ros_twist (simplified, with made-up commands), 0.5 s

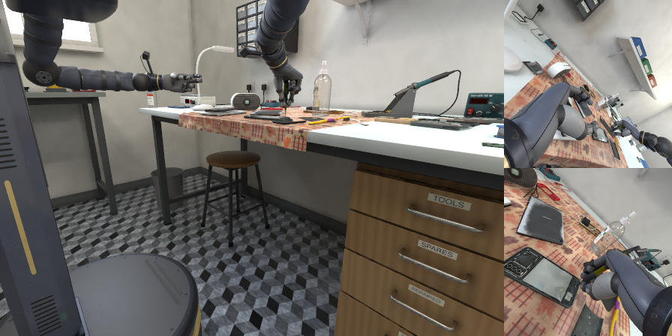R 601 -136 817, 16 5 -99, 97 17 17, 3, tips 15 38 124, 24 57 126, 6 55 125, -10 43 56, -22 42 51. L 471 230 904, 29 -96 0, -96 -29 0, 35, tips 15 -22 124, 24 -72 125, 6 -72 125, -10 -40 66, -22 -39 59. Base. Camera -69 -724 856, 63 72 -29, 75 -66 0

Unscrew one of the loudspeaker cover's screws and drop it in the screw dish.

right_twist: {linear: {x: 0.000, y: 0.000, z: 0.000}, angular: {x: 0.00, y: 0.00, z: 0.00}}
right_gripper: {position: 0.000}
right_thumb: {thumb_x: 0.000, thumb_y: -0.002, thumb_z: 0.000}
right_index: {index_x: 0.001, index_y: 0.002, index_z: 0.001}
right_middle: {middle_x: 0.000, middle_y: 0.000, middle_z: 0.000}
right_ring: {ring_x: 0.000, ring_y: 0.000, ring_z: 0.000}
right_little: {little_x: 0.000, little_y: 0.000, little_z: 0.000}
left_twist: {linear: {x: 0.000, y: 0.000, z: 0.000}, angular: {x: 0.00, y: 0.00, z: 0.00}}
left_gripper: {position: 0.035}
left_thumb: {thumb_x: 0.000, thumb_y: 0.000, thumb_z: 0.000}
left_index: {index_x: 0.000, index_y: 0.000, index_z: 0.000}
left_middle: {middle_x: 0.000, middle_y: 0.000, middle_z: 0.000}
left_ring: {ring_x: 0.000, ring_y: 0.000, ring_z: 0.000}
left_little: {little_x: 0.000, little_y: 0.000, little_z: 0.000}
cmd_vel: {linear: {x: 0.000, y: 0.000}, angular: {z: 0.000}}
